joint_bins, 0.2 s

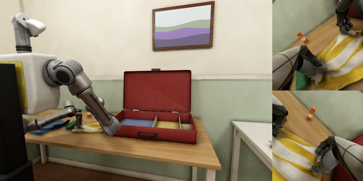R joints 22 24 -45 108 11 -74 37, 588 -84 55, 1 1 -100, 94 34 1, 43, tips 14 21 134, 25 80 135, 6 80 135, -11 80 131. L joints 11 12 -46 110 -16 -90 60, 519 88 36, 0 0 -100, -98 -21 0, 0, tips 17 -42 135, 27 -56 136, 7 -57 136, -11 -52 131. Torso joints 814. Base. Camera -506 -756 509, 95 29 -14, 29 -96 -2

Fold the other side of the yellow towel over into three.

128 127 127 128 127 127 128 106 128 128 128 128 128 128 128 128 128 128 128 128 127 128 127 128 127 129 129 0 128 128 128 128 128 128 128 128 128 128 128 128 128 128 128 128
